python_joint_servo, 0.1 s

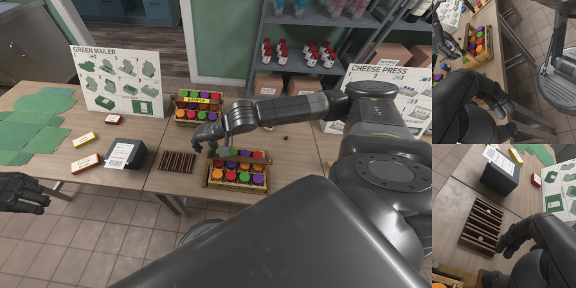R joints 62 62 -83 131 49 -50 31, 348 -139 956, 2 2 -100, 69 72 3, 23, tips 14 28 124, 23 66 126, 7 66 125, -10 40 66, -21 39 60. L joints 115 74 -123 104 -48 77 90, 331 320 1048, 0 0 -100, 33 94 0, 10, tips 15 -34 125, 24 -60 125, 6 -59 125, -10 -40 66, -21 -39 59. Torso joints 380. Base. Head -27 56. Camera 51 -31 1460, 50 -25 -83, -45 -89 0
right.servo_j([1.075, 1.085, -1.451, 2.292, 0.856, -0.878, 0.539])
right.gripper.move(0.023)
right.move_thumb(0.014, 0.028, 0.124)
right.move_index(0.023, 0.066, 0.126)
right.move_middle(0.007, 0.066, 0.125)
right.move_ring(-0.010, 0.040, 0.066)
right.move_little(-0.021, 0.039, 0.060)
left.servo_j([1.999, 1.300, -2.138, 1.822, -0.841, 1.342, 1.576])
left.gripper.move(0.010)
left.move_thumb(0.015, -0.034, 0.125)
left.move_index(0.024, -0.060, 0.125)
left.move_middle(0.006, -0.059, 0.125)
left.move_ring(-0.010, -0.040, 0.066)
left.move_little(-0.021, -0.039, 0.059)
torso.move(0.380)
base.move(0.000, 0.000, 0.000)
head.move(-0.472, 0.977)

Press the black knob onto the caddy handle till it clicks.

right.servo_j([1.075, 1.112, -1.442, 2.316, 0.862, -0.873, 0.538])
right.gripper.move(0.024)
right.move_thumb(0.015, 0.027, 0.126)
left.servo_j([2.002, 1.303, -2.137, 1.826, -0.842, 1.344, 1.579])
left.move_thumb(0.015, -0.035, 0.125)
